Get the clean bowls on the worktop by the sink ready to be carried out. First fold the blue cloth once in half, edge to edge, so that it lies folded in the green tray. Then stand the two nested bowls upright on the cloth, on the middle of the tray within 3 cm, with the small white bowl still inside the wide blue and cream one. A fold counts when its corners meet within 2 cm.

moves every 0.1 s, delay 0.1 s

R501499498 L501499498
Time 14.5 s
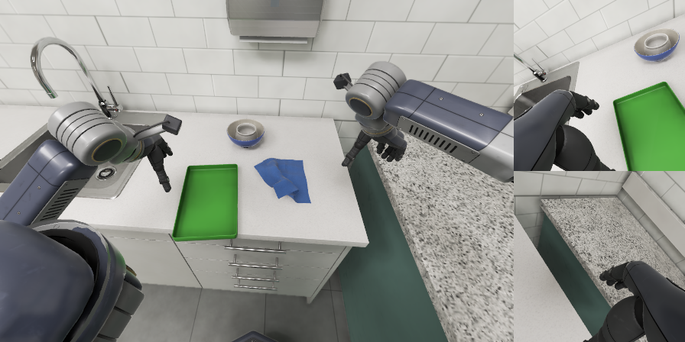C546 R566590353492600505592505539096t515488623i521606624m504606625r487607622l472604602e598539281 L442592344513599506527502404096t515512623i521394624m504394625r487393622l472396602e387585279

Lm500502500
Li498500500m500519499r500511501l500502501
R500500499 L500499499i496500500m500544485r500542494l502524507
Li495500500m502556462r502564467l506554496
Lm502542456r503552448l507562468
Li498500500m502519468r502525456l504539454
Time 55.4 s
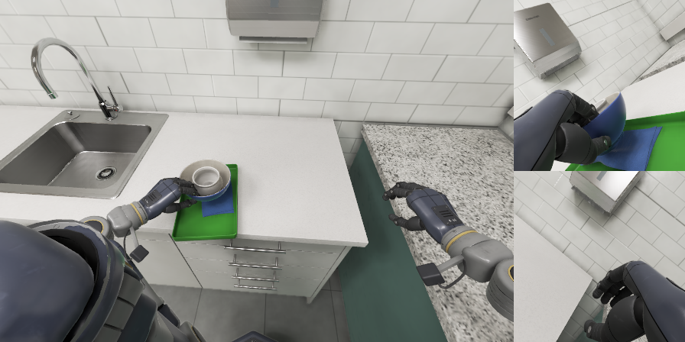C546 R577604325490581558486441580031t515524625i521570625m504570625r488571622l472573609e626554212 L453622343546574549450567445000t517459624i523444625m504448624r488448622l474437609e463630256

L501507497
L501511496502500499500e506499495
L501513497e505499493
L501511497
L500508498
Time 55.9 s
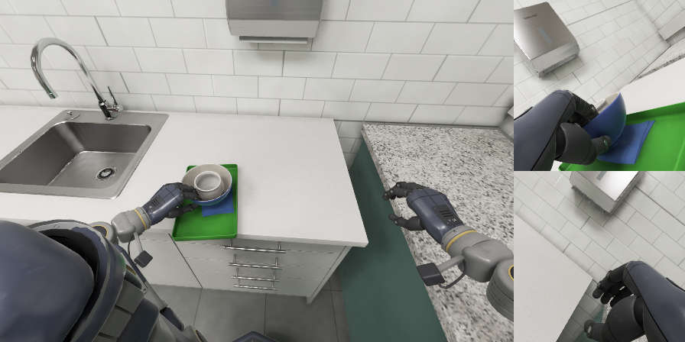C546 R577604325490581558486442580031t515524625i521570625m504570625r488571622l472573609e626553212 L453627342546573550450568446000t517459624i522444625m504448624r488448622l473437609e466629254

L499505499501500500500
L499503499
hold
hold
hold
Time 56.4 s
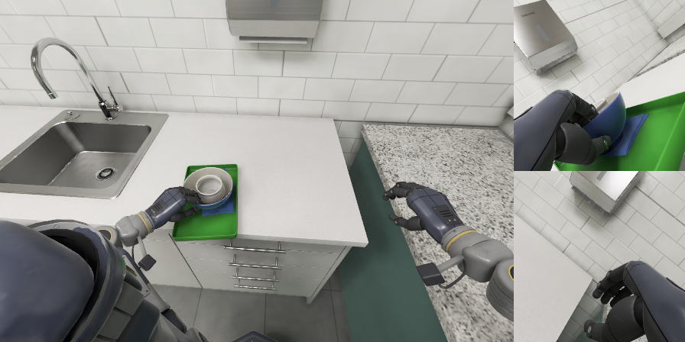C546 R577604325490581558486441580031t515524625i521570625m504570625r488571622l472573609e626554212 L454630342546574550450568446000t517459624i522444625m504448624r488448622l473437609e467629254

hold
L499501499
L499503499
hold
Lt490471484i497516493m501504498l501502500
hold
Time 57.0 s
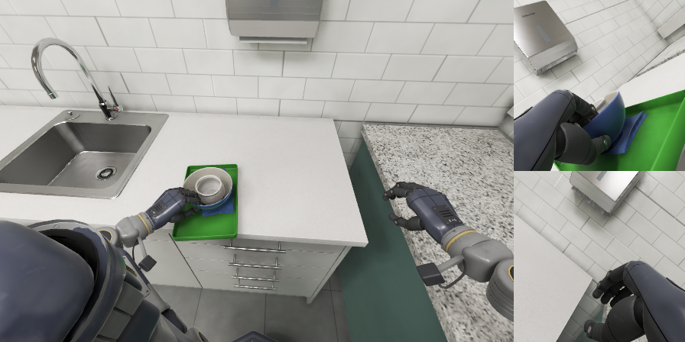C546 R577604325490581558486441580031t515524625i521570625m504570625r488571622l472573609e626554212 L453631342546573550450568446000t517458624i522444625m504448624r488448622l473438609e467629254

hold
Li501518492r500504498l499501500
L499499499
hold
Li496515494m500503499l499502500
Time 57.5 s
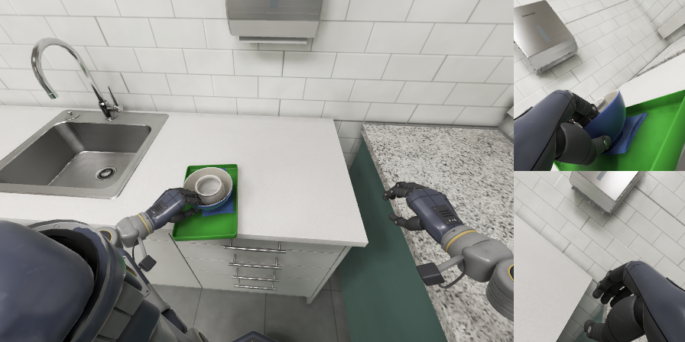C546 R577604325490581558486441580031t515524625i521570625m504570625r488571622l472573609e626554212 L453631342546573550450568446000t518459624i525445625m505448624r488448622l474438609e467629254

hold
Lt496482493i497509497m500501500r500503499l499501500
L499500500t500497500i501503499m500501500r500501500l501500500
Lt501502500i502501499m500499499r500498500l501498500
Lt500503499i502499499m500498499r500497500l501497500
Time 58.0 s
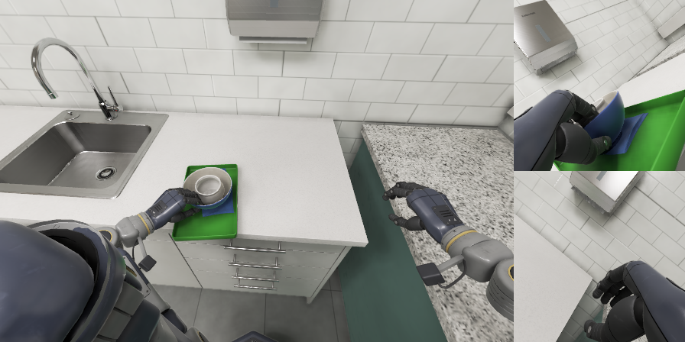C546 R577604325490581558486441580031t515524625i521570625m504570625r488571622l472573609e626554212 L453631342546573550450568446000t518460625i524443625m505448625r487448622l474439609e467629254

Lt499504499i502498499m500496499r500496500l501497500
Lt498508500i502495500m500492501r500491500l501497500
Lt497512500i499490500m500489501l500493500
Lt498509500i496490500m500491501l499497500
Lt498505500i496495500m499494501r500494500l499498500
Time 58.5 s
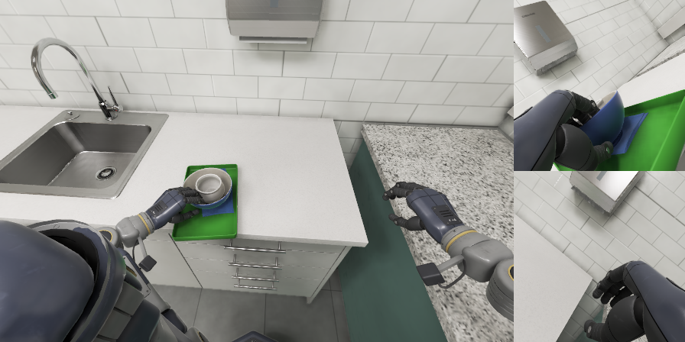C546 R577604325490581558486441580031t515524625i521570625m504570625r488571622l472573609e626554212 L453631342546573550450568446018t517469624i525435625m505438624r487439622l474432609e467629254

Li497501500m499496501l499500500
L499498499499500500500t499500501
L498494497499500501500m499497501
L496489496498500502500
L495484494498500502500m500500501
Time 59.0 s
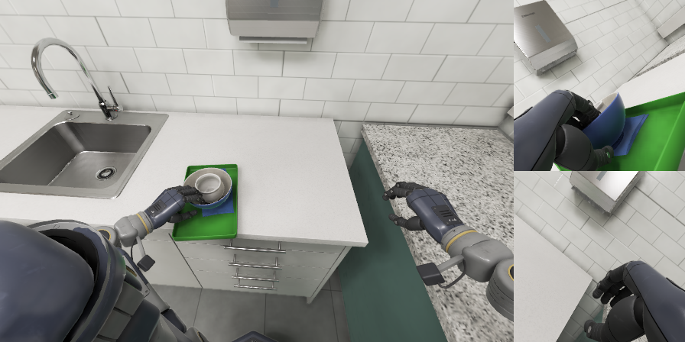C546 R577604325490581558486441580031t515524625i521570625m504570625r488571622l472573609e626554212 L453629341545574550450567446024t515472625i521434625m504433625r487434622l473432609e467629254

L494478493498500502500m501501500
L492470493497500502500
L492462492496500503500
L492456491496500504500
L492457491496500504500
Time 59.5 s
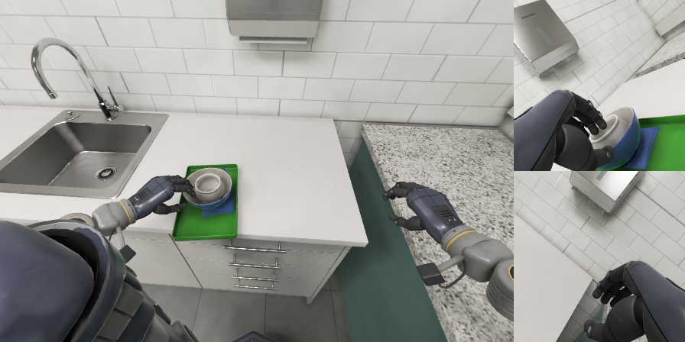C546 R577604325490581558486441580031t515524625i521570625m504570625r488571622l472573609e626554212 L449613337541579545447561441023t515472625i521434625m504434626r487434622l473432609e459630257

L493465493496500503500
L495476495497500502500
L498489497
hold
L500500499
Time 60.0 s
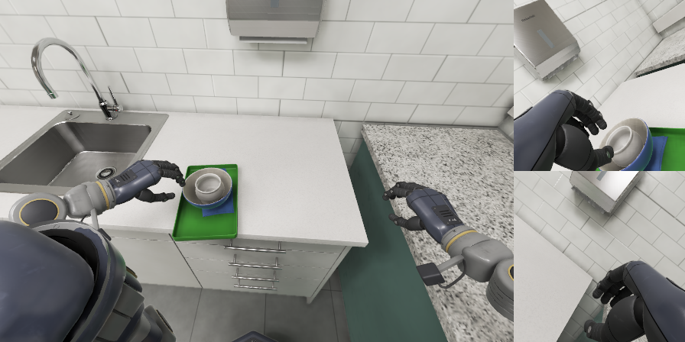C546 R577604325490581558486441580031t515524625i521570625m504570625r488571622l472573609e626554212 L447600335537583541444555438023t515472625i521434625m504434626r487434622l473432609e443630263

hold
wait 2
L498500500
hold
hold
L499500499
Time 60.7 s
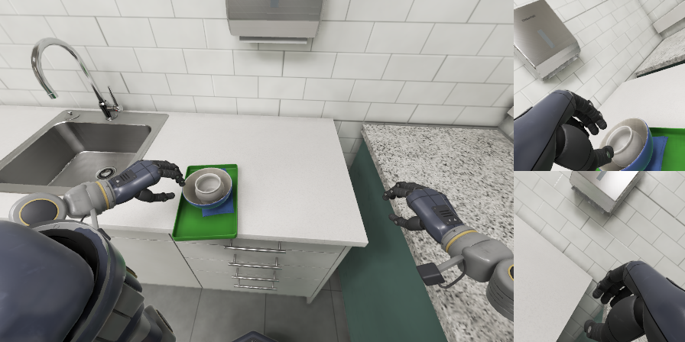C546 R577604325490581558486441580031t515524625i521570625m504570625r488571622l472573609e626554212 L447600335537583541444555438023t515472625i521434625m504434626r487434622l473432609e443630263

hold
hold
hold
hold
hold
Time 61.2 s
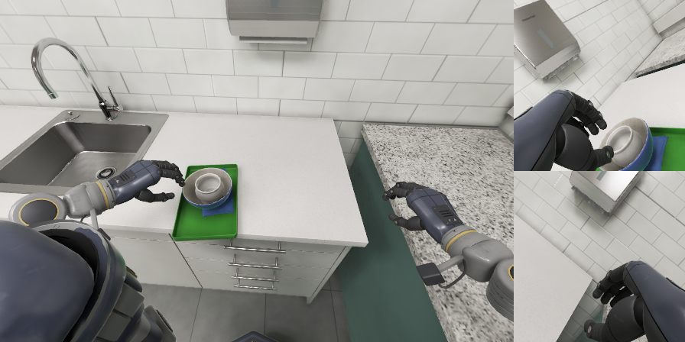C546 R577604325490581558486441580031t515524625i521570625m504570625r488571622l472573609e626554212 L447600335537583541444555438023t515472625i521434625m504434626r487434622l473432609e443630263

hold
hold
hold
hold
hold
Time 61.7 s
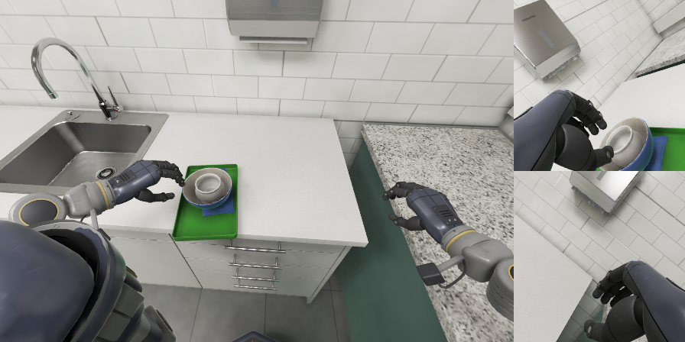C546 R577604325490581558486441580031t515524625i521570625m504570625r488571622l472573609e626554212 L447600335537583541444555438023t515472625i521434625m504434626r487434622l473432609e443630263

done
